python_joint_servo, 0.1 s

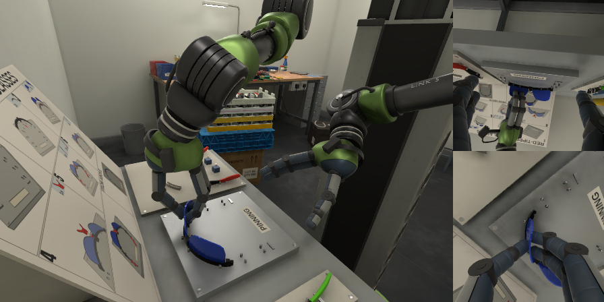R joints -23 0 80 -32 -66 -105, 454 -107 40, -7 9 -99, -74 66 12, 0, tips 0 -7 145, 12 8 146, -12 7 146. L joints -89 -12 75 -52 -98 15, 277 -21 51, 77 -28 -57, 29 95 -6, 126, tips 0 75 145, 12 -74 147, -12 -74 147. Torso joints 793. Base. Camera 614 184 313, -59 -69 -43, -77 63 4
right.servo_j([-0.393, -0.006, 1.388, -0.563, -1.152, -1.840])
right.gripper.move(0.000)
right.move_thumb(0.000, -0.007, 0.145)
right.move_index(0.012, 0.008, 0.146)
right.move_middle(-0.012, 0.007, 0.146)
left.servo_j([-1.561, -0.204, 1.301, -0.915, -1.704, 0.269])
left.gripper.move(0.126)
left.move_thumb(0.000, 0.075, 0.145)
left.move_index(0.012, -0.074, 0.147)
left.move_middle(-0.012, -0.074, 0.147)
torso.move(0.793)
base.move(0.000, 0.000, 0.000)

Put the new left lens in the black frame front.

right.servo_j([-0.393, -0.002, 1.362, -0.567, -1.135, -1.829])
right.move_thumb(0.000, 0.008, 0.138)
right.move_index(0.012, -0.004, 0.140)
right.move_middle(-0.012, -0.005, 0.141)
left.servo_j([-1.560, -0.204, 1.301, -0.915, -1.704, 0.268])
